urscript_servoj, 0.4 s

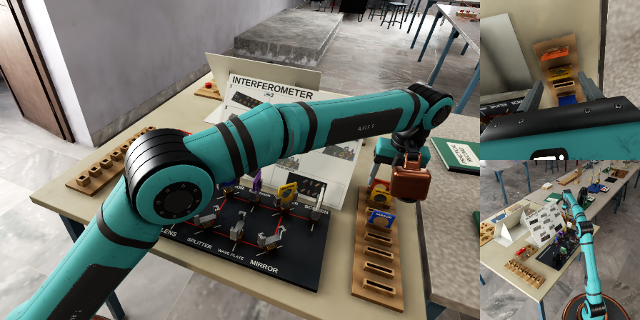R joints 29 36 56 0 87 135, 884 -450 93, 0 0 -100, 29 -96 0, 68. Base. Camera 200 -468 580, 64 47 -61, 61 -79 3
servoj([0.5008, 0.6218, 0.9845, 0.0010, 1.5257, 2.3510])
rq_move(98)
set_base([0.000, 0.000, 0.0000])

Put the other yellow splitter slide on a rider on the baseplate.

servoj([0.5009, 0.6197, 1.0200, 0.0010, 1.4925, 2.3509])
